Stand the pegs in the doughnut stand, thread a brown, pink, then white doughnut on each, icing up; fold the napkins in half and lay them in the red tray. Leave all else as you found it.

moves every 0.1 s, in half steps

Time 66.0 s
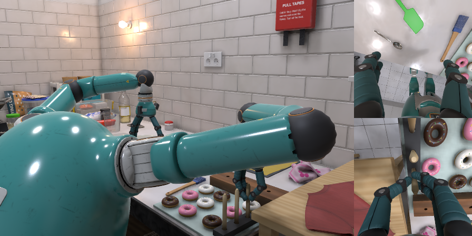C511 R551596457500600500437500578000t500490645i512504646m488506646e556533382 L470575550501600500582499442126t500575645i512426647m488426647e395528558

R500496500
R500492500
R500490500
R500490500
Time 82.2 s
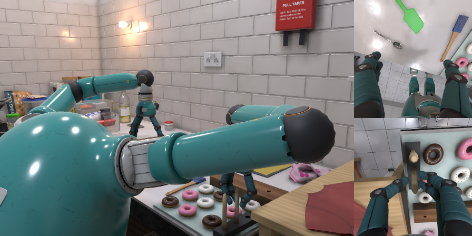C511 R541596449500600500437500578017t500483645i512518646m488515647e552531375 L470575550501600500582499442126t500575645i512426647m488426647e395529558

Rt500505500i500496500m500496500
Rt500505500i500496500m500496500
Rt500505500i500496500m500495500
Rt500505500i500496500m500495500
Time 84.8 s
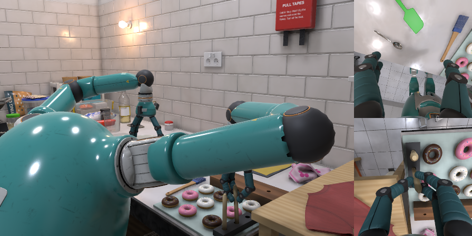C511 R541594449500600500437500578000t500494644i512511646m488504645e552531375 L470575550501600500582499442126t500575645i512426647m488426647e395529558

hold
hold
hold
R500494500
R500486500
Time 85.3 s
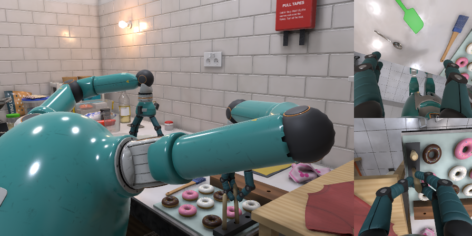C511 R541592449500600500437500578000t500494644i512512646m488504645e552531375 L470575550501600500582499442126t500575645i512426647m488426647e395529558

R500476500
R500470500
R500464500
R501460503
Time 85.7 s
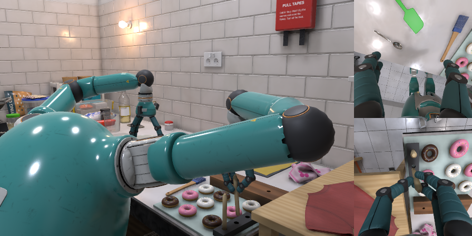C511 R541585449500600500437500578000t500494644i512512646m488504645e552530375 L470575550501600500582499442126t500575645i512426647m488426647e395529558

R505466516
R512476534
R519488551499500502500
R524496561501500503500
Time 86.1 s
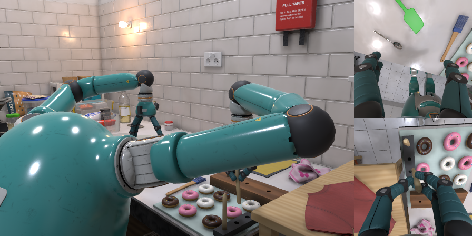C511 R544581457499600500437499578000t500494644i512512646m488504645e556531382 L470575550501600500582500442126t500575645i512426647m488426647e395529558

R526500566e526502561
R528500568502500501500
R527500570502500501500
R526502568501500503500
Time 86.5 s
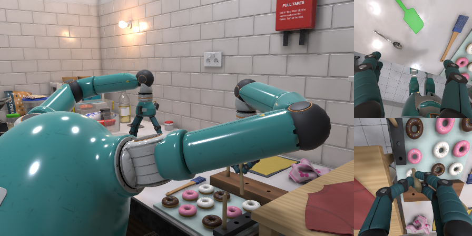C511 R550581472497600501437498578000t500494644i512512646m488504645e561532396 L470575550501600500582500442126t500575645i512426647m488426647e395528558

R526500568503500503500
R526500568
R528500568502500501500
R526500566501500503500t500505498i500494498m500498499
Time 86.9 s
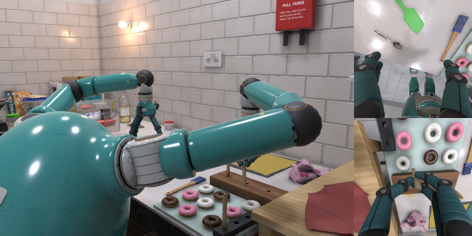C511 R555581487495600501437496578000t500494644i512511646m488504645e564534410 L470575550501600500582500442126t500575645i512426647m488426647e395528558

R526500566t500504499i500495499m500499500e501502559
R523500563502500501500e497496558
R521498556t500505498i500494498m500498499e497502547
R519502549502500501500t500504498i500495498m500498499
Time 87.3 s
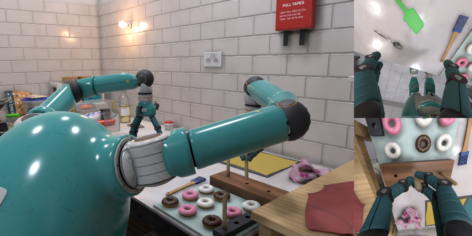C511 R560581499494600502437495578000t500494644i512512647m488504645e563534423 L470575550501600500582500442126t500575645i512426647m488426647e395528558

R516508539502500501500t500505498i500494498
R511514531
R507516523
R505516516
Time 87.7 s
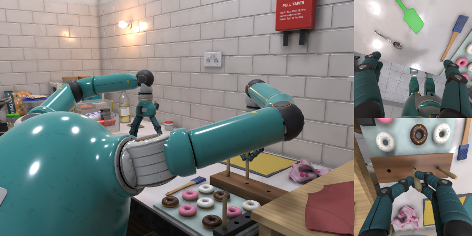C511 R562584506493600503437494578000t500494644i512512647m488504645e563536430 L470575550501600500582499442126t500575645i512426647m488426647e395528558

R505512510
R502508507
hold
R500502500
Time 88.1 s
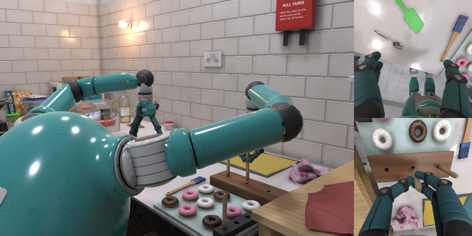C511 R563586507494600503437494578000t500494644i512512647m488504645e563537431 L470575550501600500582499442126t500575645i512426647m488426647e395528558

hold
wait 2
R500502500499500502500
hold
R500504500499500504500
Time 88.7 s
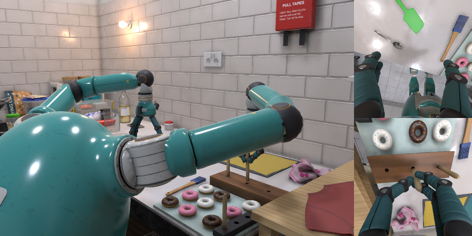C511 R563586507493600502437494578000t500494644i512512647m488504645e563537431 L470575550501600500582499442126t500575645i512426647m488426647e395528558

R503504499499500504500
R503506499499500504500
R503504499499500504500
R502504501499500504500
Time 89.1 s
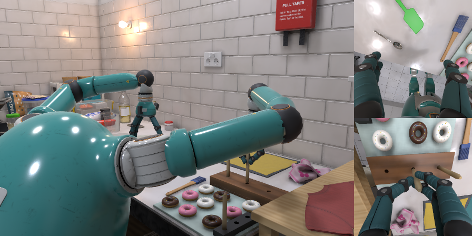C511 R563587507490599501438493578000t500494644i512512647m488504645e563538432 L470575550501600500582499442126t500575645i512426647m488426647e395528558

hold
R500502500497500501500
hold
R500500500500500500500
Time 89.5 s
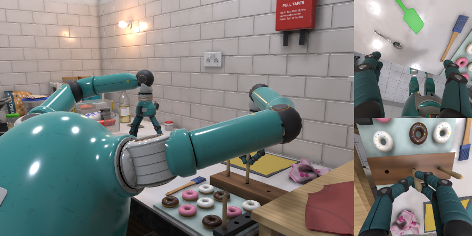C511 R563588507489599500438493578000t500494644i512512647m488504645e563538433 L470575550501600500582499442126t500575645i512426647m488426647e395528558

R500500500
hold
hold
R500502500
R500506500
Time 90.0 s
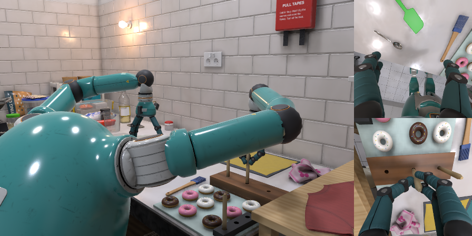C511 R563588507489599501438493578000t500494644i512512647m488504645e563539432 L470575550501600500582499442126t500575645i512426647m488426647e395528558

R500508500
R498510499
R498510499
R500510500
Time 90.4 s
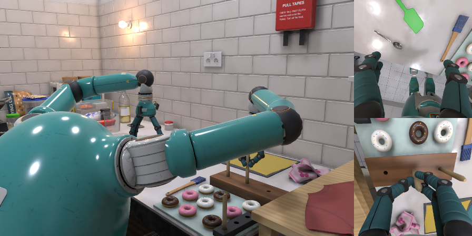C511 R563590507489599501438493578000t500494644i512512647m488504645e563539432 L470575550501600500582499442126t500575645i512426647m488426647e395528558

R502510501
R499510502
R499510502
R500512500
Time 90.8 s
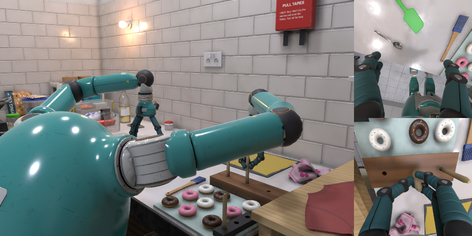C511 R563592507489599501438493578000t500494644i512512647m488504645e563540432 L470575550501600500582499442126t500575645i512426647m488426647e395528558

R500512500
R501510498
R500510500
R500510500
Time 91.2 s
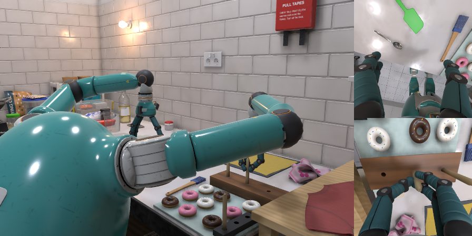C511 R563595507489599500438493578000t500494644i512512647m488504645e563541432 L470575550501600500582499442126t500575645i512426647m488426647e395528558

R500508500
R500506500
R500508500m500497499
R500508500t500506497i500493497
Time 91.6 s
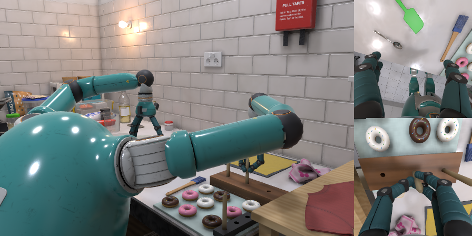C511 R563595507489599501438492578000t500495644i512511646m488503645e563542432 L470575550501600500582499442126t500575645i512426647m488426647e395528558

Rt500507497i500492497m500496499
R500506500t500506497
hold
hold
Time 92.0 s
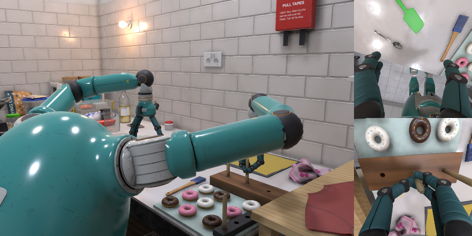C511 R563596507489599501438492578000t500496643i512509646m488503645e563542432 L470575550501600500582499442126t500575645i512426647m488426647e395528558

hold
Rt500498500i500500499m500503500
Rt500485502i500511501m500516502
Rt500479502i500516501m500521502
Rt500479502i500518501m500520502
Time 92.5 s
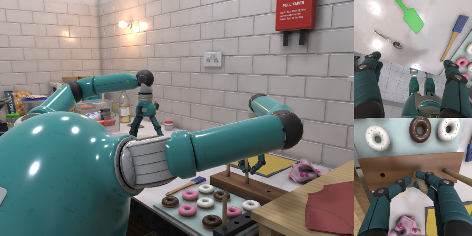C511 R563596507489599500438493578011t500484645i512515646m488511645e563542432 L470575550501600500582499442126t500575645i512426647m488426647e395528558

Rt500487500i500517500m500523501
Ri500510500m500515500
Ri500502500m500505500
Rt500499500m500499500
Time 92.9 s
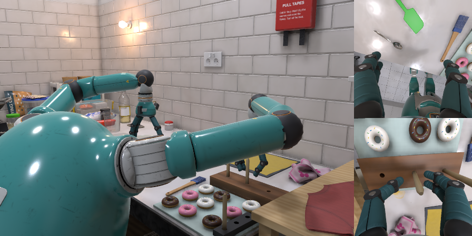C511 R563596507489599501438493578042t500471645i512530646m488531646e563542432 L470575550501600500582499442126t500575645i512426647m488426647e395528558

Ri500498500
Rm500498500
Ri500499500
hold
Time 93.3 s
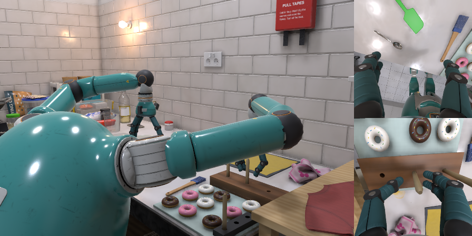C511 R563596507489599501438493578040t500471645i512529646m488528646e563542432 L470575550501600500582499442126t500575645i512426647m488426647e395528558

R500498500
R500490500
R500480500501500498500
R500470500500500494500e496478499
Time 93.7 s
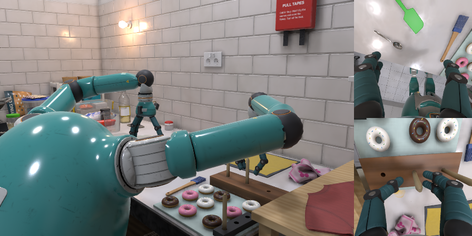C511 R563594507489599501438493578040t500471645i512528646m488528646e563541432 L470575550501600500582499442126t500575645i512426647m488426647e395528558

R500462500498500493500
R498452499499500491500
R498448499499500491500
R500450500501500492500
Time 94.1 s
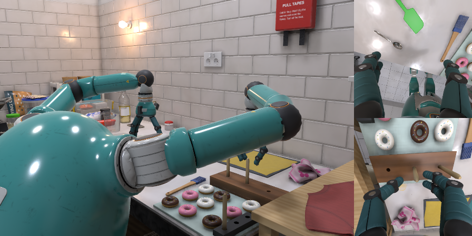C511 R563584507496600500437497578040t500471645i512528646m488528646e562536433 L470575550501600500582499442126t500575645i512426647m488426647e395528558

R500458500500500494500
R500468500499500496500
R500476500499500496500
R500486500
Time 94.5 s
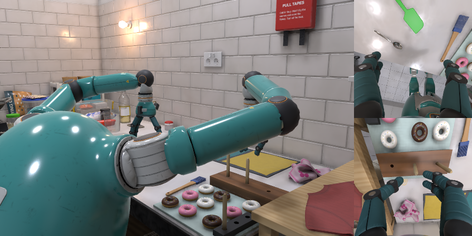C511 R563577507500600500437500578040t500471645i512528646m488528646e561533433 L470575550501600500582499442126t500575645i512426647m488426647e395528558

hold
hold
hold
B495500500
B484500500
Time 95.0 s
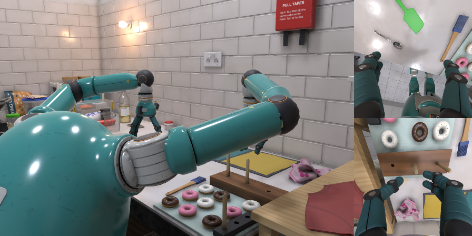C511 R563576507500600500437500578040t500471645i512528646m488528646e561533433 L470575550501600500582499442126t500575645i512426647m488426647e395528558

B472500500
B467500500
B475500500
R501502503
